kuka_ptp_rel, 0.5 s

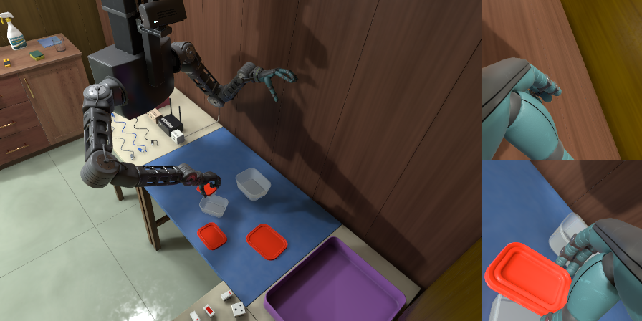R joints 80 47 -118 110 66 -17 -12, 444 -77 119, 20 6 -98, 14 99 9, 58, tips 15 9 124, 24 83 126, 6 80 125, -10 42 56. L joints 18 25 0 130 16 -41 28, 590 242 557, 88 -28 -38, -42 -10 -90, 96, tips 15 12 123, 21 -106 124, 4 -106 125, -13 -107 122. Torso joints 449. Base. Camera 1040 -880 1312, -35 62 -70, 84 54 6

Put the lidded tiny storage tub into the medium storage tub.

R: PTP_REL {A1 -3.30, A2 -2.24, A3 7.74, A4 -9.74, A5 35.80, A6 -9.86, A7 -50.85}
R: GRIP(43.0)
R: SET_thumb({thumb_x 1.1, thumb_y 0.2, thumb_z -0.7})
R: SET_ring({ring_x 0.0, ring_y 1.0, ring_z 0.1})
L: PTP_REL {A1 0.09, A2 0.00, A3 -0.03, A4 -0.06, A5 0.01, A6 -0.01, A7 0.00}
